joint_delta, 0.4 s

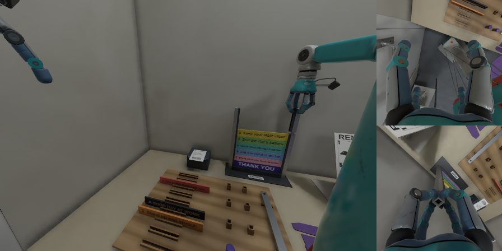R joints -30 88 34 61 89 -95 -66, 193 -794 344, 0 1 -100, 89 45 1, 17, tips 0 -14 122, 12 0 122, 0 16 122, -12 0 123. L joints 100 27 -66 86 -78 99 -9, 418 6 465, 0 0 -100, 0 -100 0, 126, tips 0 73 123, 73 0 123, 0 -73 123, -73 0 123. Torso joints 593. Base. Head -46 17. Camera 141 -67 453, 66 -68 -30, -72 -70 0

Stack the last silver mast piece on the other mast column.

R513490479498498512494485t500512494i483500490m500483491r518500489 L501499500498500500500500 B500500500
